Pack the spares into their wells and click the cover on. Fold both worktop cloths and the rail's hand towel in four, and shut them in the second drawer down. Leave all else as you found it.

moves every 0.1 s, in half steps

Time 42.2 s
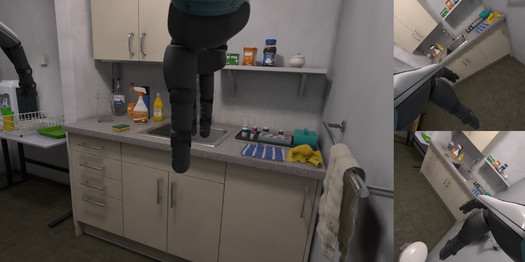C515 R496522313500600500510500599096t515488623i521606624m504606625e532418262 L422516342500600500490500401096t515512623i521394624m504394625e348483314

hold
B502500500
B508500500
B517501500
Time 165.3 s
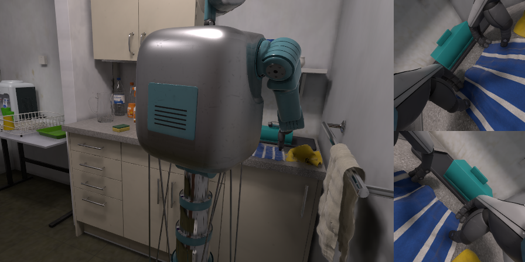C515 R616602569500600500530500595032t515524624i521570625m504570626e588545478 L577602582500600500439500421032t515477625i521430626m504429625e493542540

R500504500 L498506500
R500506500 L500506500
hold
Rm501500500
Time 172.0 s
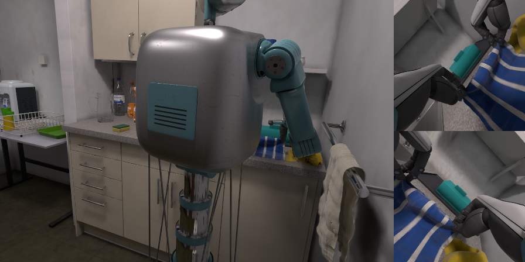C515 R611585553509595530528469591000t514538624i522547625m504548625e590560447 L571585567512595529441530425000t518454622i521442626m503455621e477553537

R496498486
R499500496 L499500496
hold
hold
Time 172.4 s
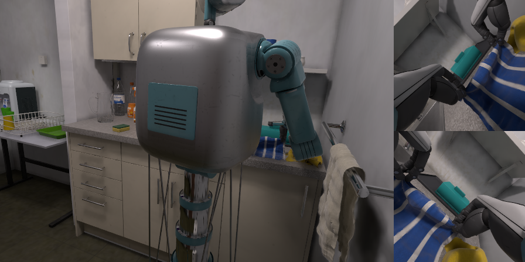C515 R611585552510594532528466590000t514538624i522547625m504548625e590560444 L570585565513594531441532426000t518454622i521442626m503455621e476554537

hold
hold
R504500497 L504500499 B500501500
R508500497 L508500497 B500504500
R511500494 L511500494 B499507500
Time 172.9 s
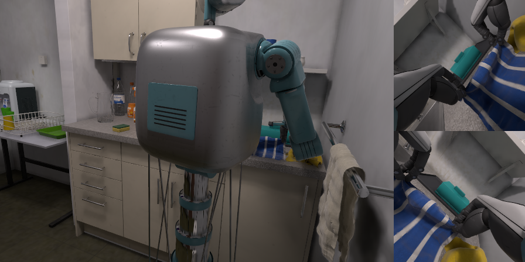C515 R611585552510594532528466590000t514538624i522547625m504548625e590560444 L571585565513594531441532426000t518454622i521442626m503455621e476554537

R513500494 L513500494 B499509500
R517500491 L517500491e518494499 B499510500
R523500490 L523500490 B498512500
R526500488 L527500490 B498513500
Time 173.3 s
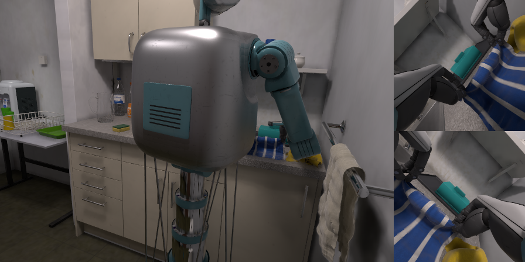C515 R611585552510594532528466590000t514538624i522547625m504548625e588559444 L570585565513594531441532426000t518454622i521442626m503455621e476553538

R526500488 L526498488 B498514500
R526500488 L526498488 B498515500
R528500487 L528500487 B498515500
R528500487 L526500488 B499514500
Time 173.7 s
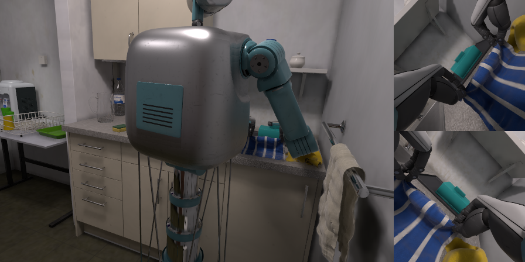C515 R610585552510594532528466590000t514538624i522547625m504548625e585558444 L570585565513594531441532426000t518454622i521442626m503455621e476552538

R526500488 L526500488 B499514500
R525500490 L524500488 B498513500
R521500491 L519500491 B498511500
R517500491 L517500491 B499509500
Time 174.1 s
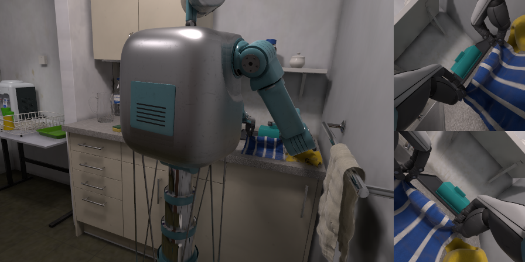C515 R610585552510594532528466590000t514538624i522547625m504548625e583556445 L570585566513594531441532426000t518454622i521442626m503455621e476550538

R515500494 L515500494 B500507500
R510500496 L512500496 B500505500
R504500497
L502500498
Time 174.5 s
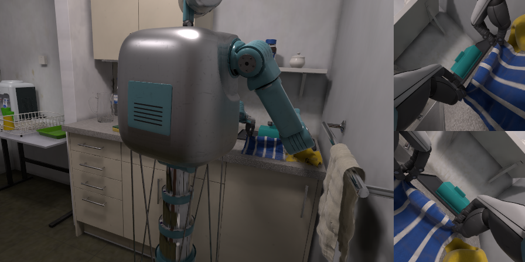C515 R610585552510594532528466590000t514538624i522547625m504548625e582555445 L570585566513594531441532426000t518454622i521442626m503455621e476550538

hold
hold
hold
R500500500
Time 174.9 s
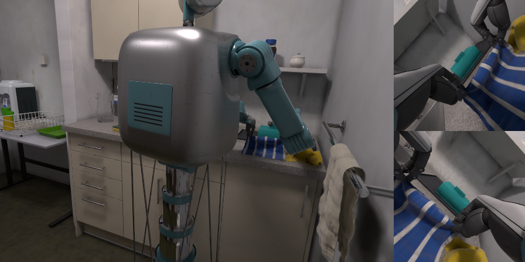C515 R610585552510594532528466590000t514538624i522547625m504548625e582555445 L570585566513594531441532426000t518454622i521442626m503455621e476550538

hold
hold
hold
hold
Ri495469480e481512507
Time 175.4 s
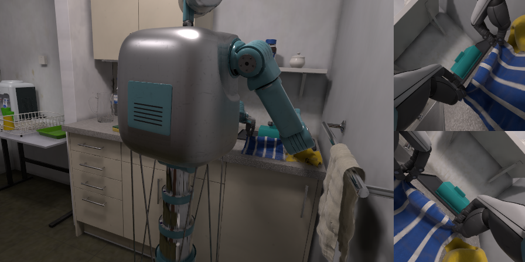C515 R610585552510594532528466590000t514538624i522547625m504548625e582555445 L570585565513594531441532426000t518454622i521442626m503455621e476550538

Re460524517
R498500500e451528522
Re450526526
Re457520523
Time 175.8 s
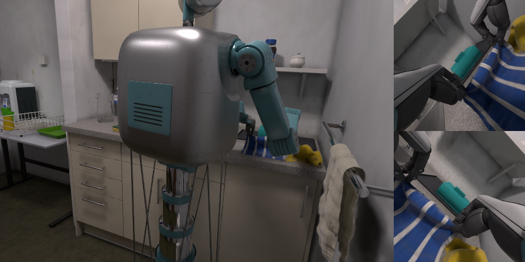C515 R610585552510594532528466590000t514538624i521547625m504548625e573560449 L570585566513594531441532426000t518454622i521442626m503455621e476550538

hold
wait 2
R500500500
hold
R499500496502500500500 L499500494502500500500
